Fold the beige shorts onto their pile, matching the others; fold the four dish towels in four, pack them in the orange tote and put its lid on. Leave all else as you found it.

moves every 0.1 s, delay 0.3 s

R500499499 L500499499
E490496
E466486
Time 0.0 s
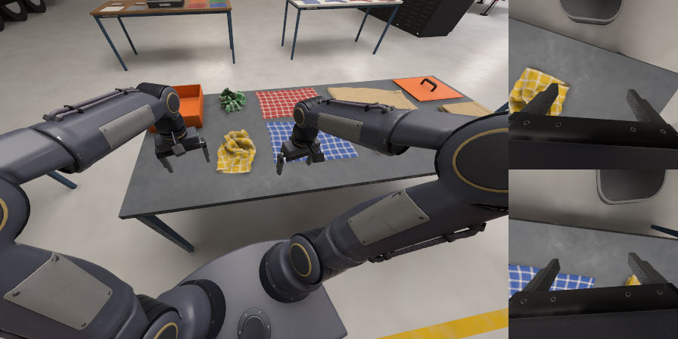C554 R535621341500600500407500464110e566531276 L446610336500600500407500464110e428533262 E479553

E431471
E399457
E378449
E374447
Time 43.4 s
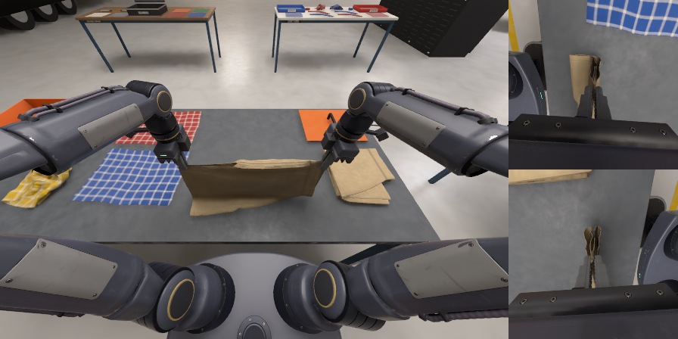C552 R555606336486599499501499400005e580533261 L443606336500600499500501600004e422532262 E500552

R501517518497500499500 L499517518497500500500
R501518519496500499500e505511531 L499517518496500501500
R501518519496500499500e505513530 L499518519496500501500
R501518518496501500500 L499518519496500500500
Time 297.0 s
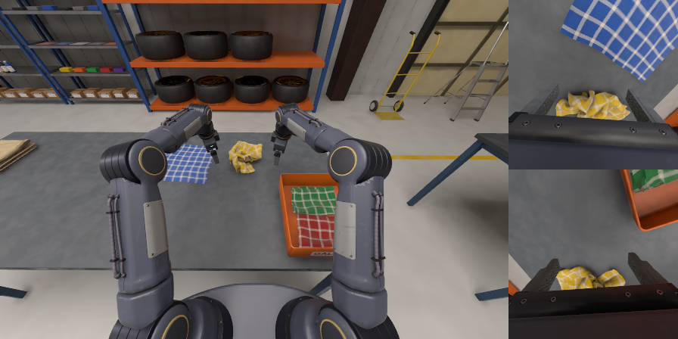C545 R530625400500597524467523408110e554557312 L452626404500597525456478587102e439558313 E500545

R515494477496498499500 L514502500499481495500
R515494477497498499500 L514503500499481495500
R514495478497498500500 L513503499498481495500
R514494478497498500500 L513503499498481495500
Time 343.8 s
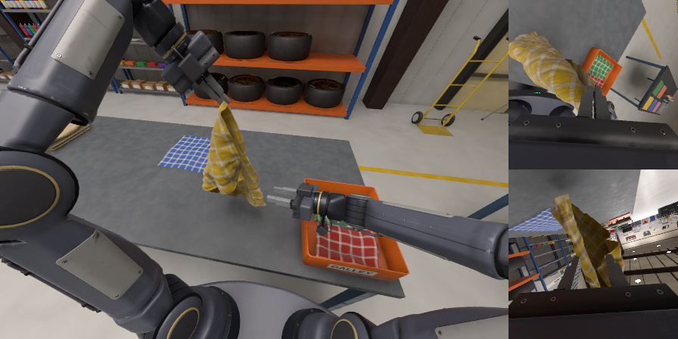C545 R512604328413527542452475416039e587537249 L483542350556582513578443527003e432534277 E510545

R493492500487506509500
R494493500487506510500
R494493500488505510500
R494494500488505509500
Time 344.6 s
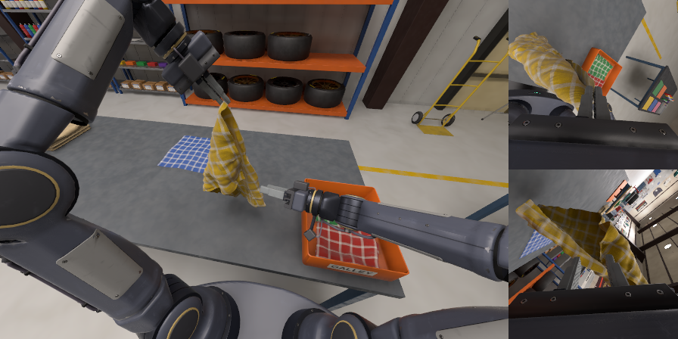C545 R507598330414519547453435441039e586537249 L483542350556582513578443527003e432534277 E510545

R494493500488505509500
R496495499493503505500
hold
hold
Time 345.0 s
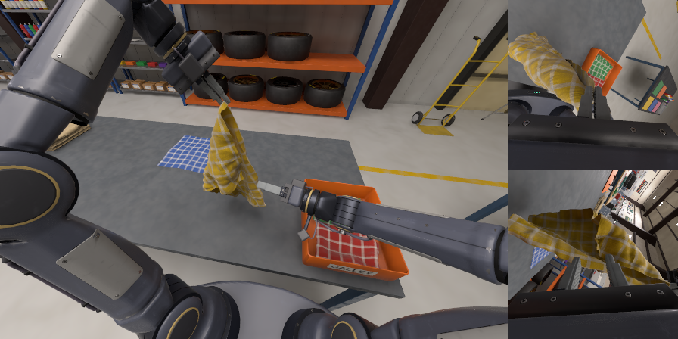C545 R504596330415516551459419458039e585537249 L483542350556582513578443527003e432534277 E510545

hold
R492501503
R484502507
R480502509
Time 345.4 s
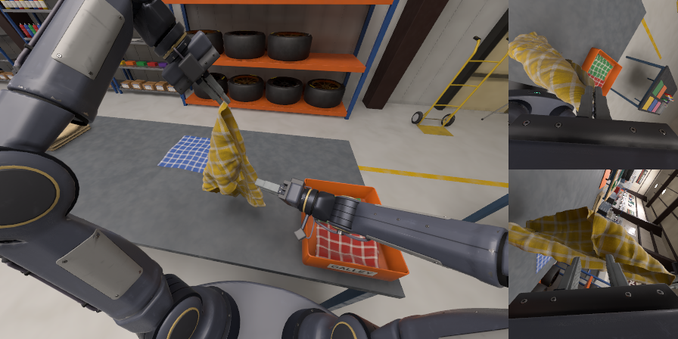C545 R503595330416515552462415464039e585536248 L483542350556582513578443527003e432534277 E510545

R481501508
R484501507
R485501507
R487502506
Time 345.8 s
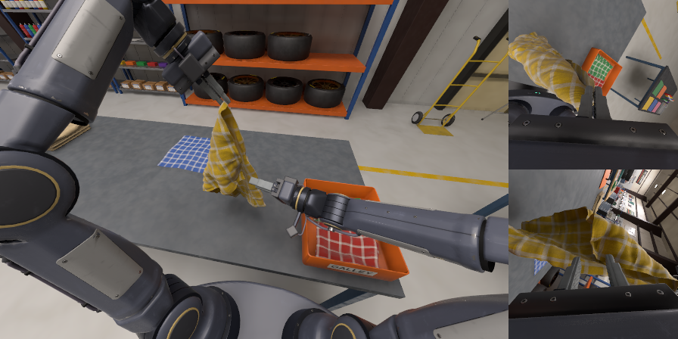C545 R498596333416515552462415464039e586538255 L483542350556582513578443527003e432534277 E510545

R487502506
R489501506
R490501505
R491501504
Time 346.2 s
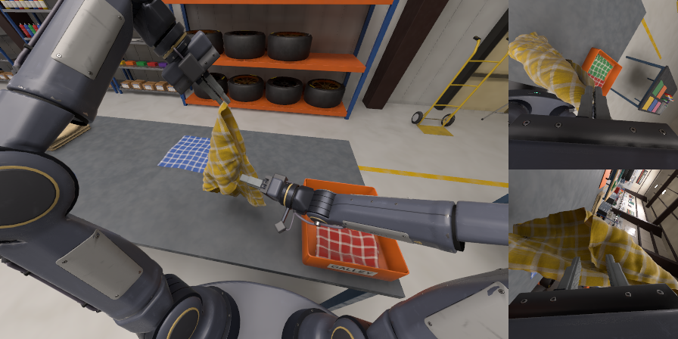C545 R491596336416515552462415464039e585539263 L483542350556582513578443527003e432534277 E510545

R492501504
hold
R499500500
R500499499
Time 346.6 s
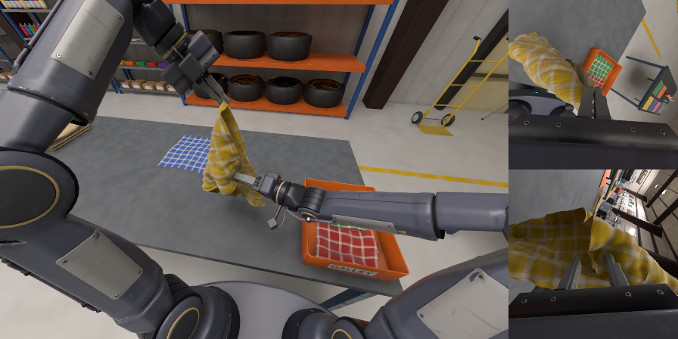C545 R487597339416515552462415464039e583540268 L483542350556582513578443527003e432534277 E510545

hold
hold
hold
hold
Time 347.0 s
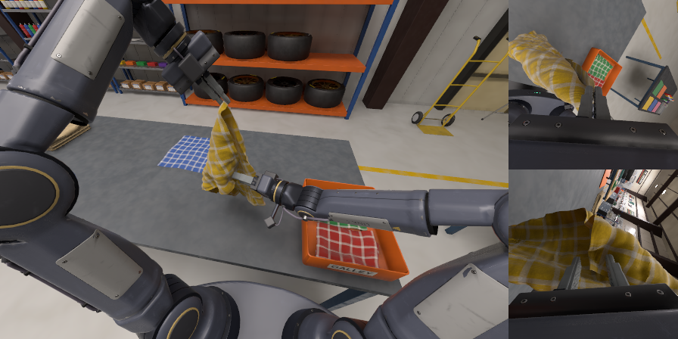C545 R486597340416515552462415464039e583540269 L483542349556582513578443527003e432534277 E510545

R500500499500500500490
R499500500500500500490
R499500500500500500490
hold
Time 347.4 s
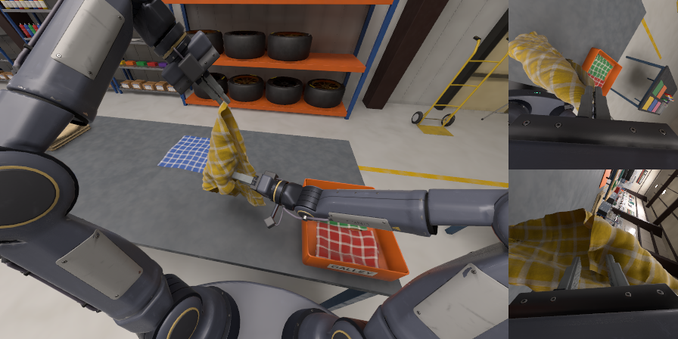C545 R486597340416515552462415464039e583540269 L483542349556582513578443527003e432534277 E510545

R500500500500500500490
R499500500500500500471
R499500500
R499500500
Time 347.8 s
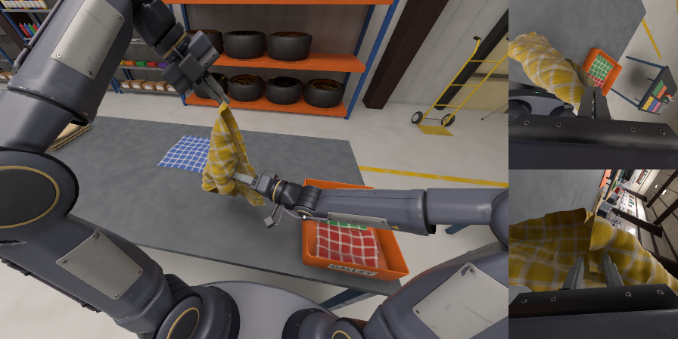C545 R485598340416516552462415464029e582540270 L483542350556582513578443527003e432534277 E510545

hold
hold
hold
hold
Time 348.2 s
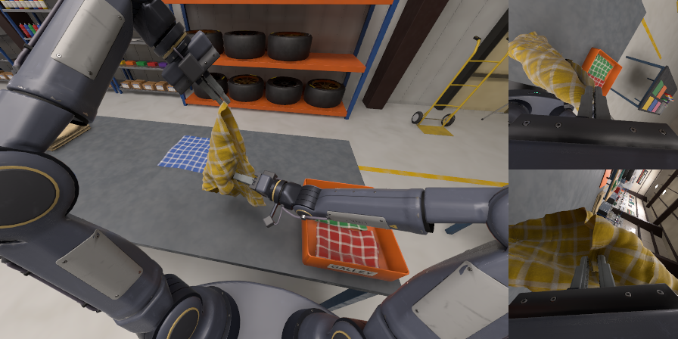C545 R485598340416516552462415464007e582541271 L483542350556582513578443527003e432534277 E510545

hold
hold
hold
hold
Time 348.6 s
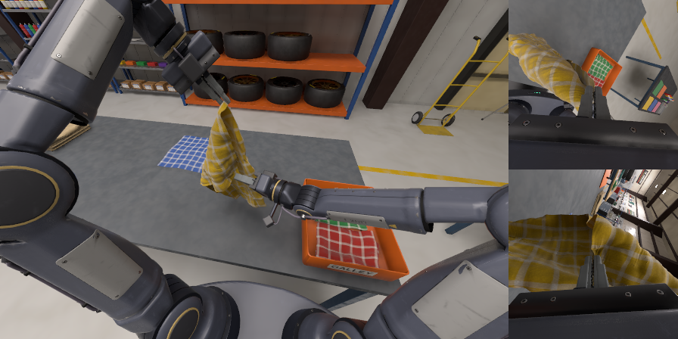C545 R485598341416516552462415464002e582541271 L483542349556582513578443527003e432534277 E510545

hold
hold
hold
hold
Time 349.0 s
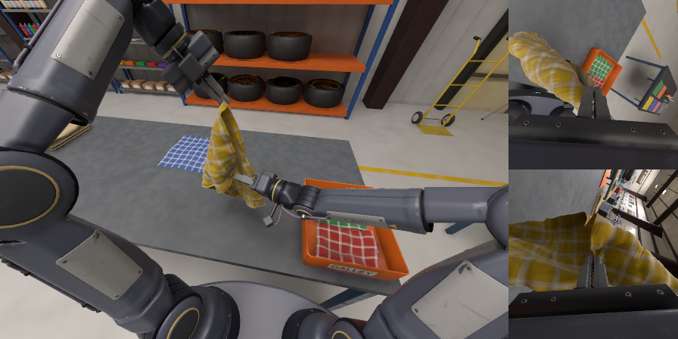C545 R485598341416516552462415464002e582541271 L483542349556582513578443527003e432534277 E510545

hold
hold
hold
hold
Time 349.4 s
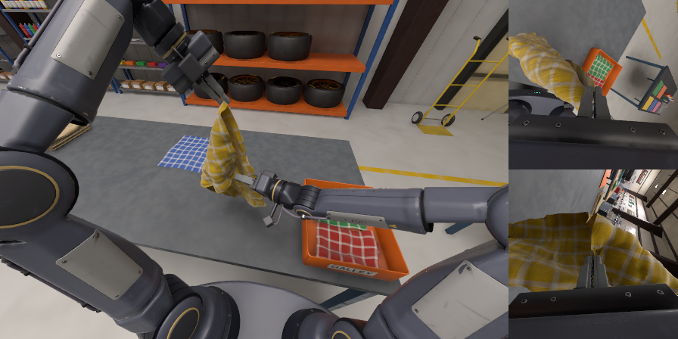C545 R485598341416516552462415464002e582541271 L483542350556582513578443527003e432534277 E510545

hold
R508496496501498498500
R516492493501496496500
R520491492501495494500
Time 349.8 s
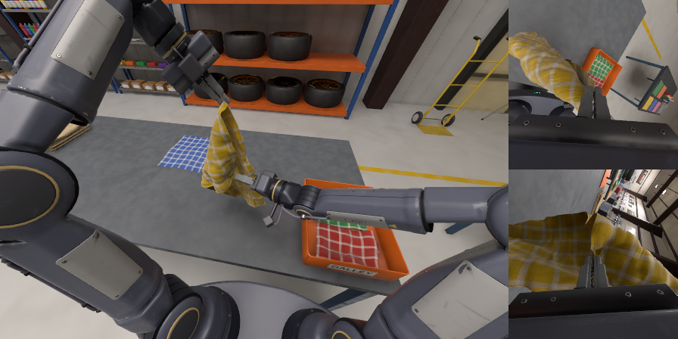C545 R485598341416516552462415464002e582541271 L483542349556582513578443527003e432534277 E510545

R520491492501495493500
R520492493501495493500
R520491492501495494500
R519491492501495494500
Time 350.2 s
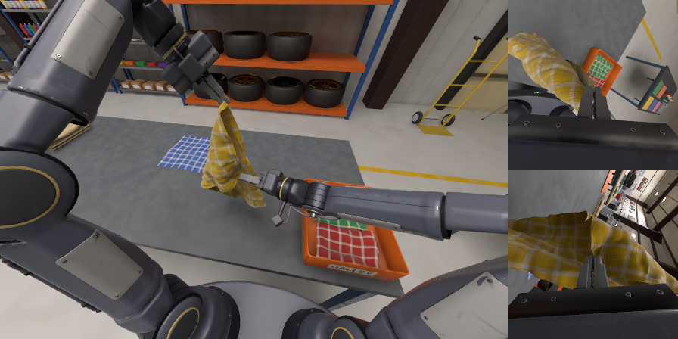C545 R490596339415519548460417461002e586540264 L483542349556582513578443527003e432534277 E510545

R518492492501496494500
R512496495501497496500
R505499498
hold
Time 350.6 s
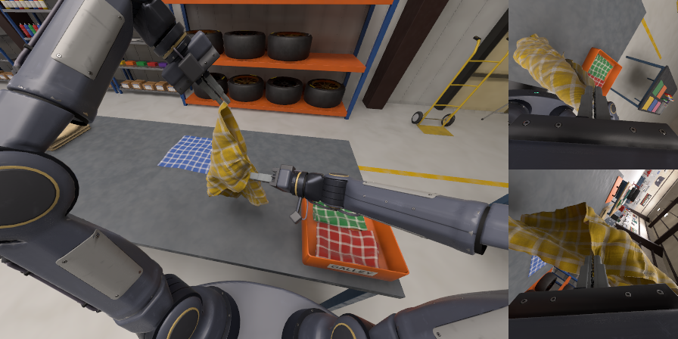C545 R498592336413526543455422457002e586537254 L483542350556582513578443527003e432534277 E510545

R500499499
hold
hold
hold
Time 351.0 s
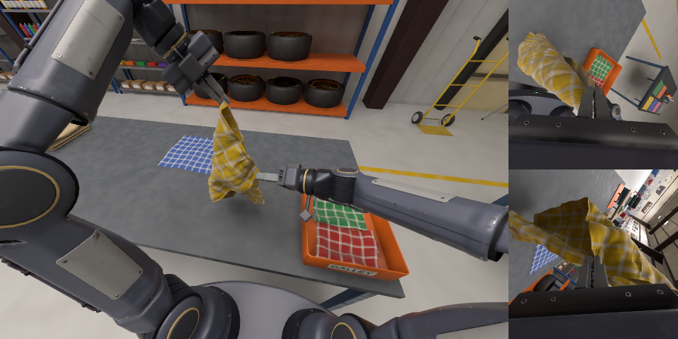C545 R502591335413529540454423456002e586537251 L483542350556582513578443527003e432534277 E510545

hold
hold
hold
hold
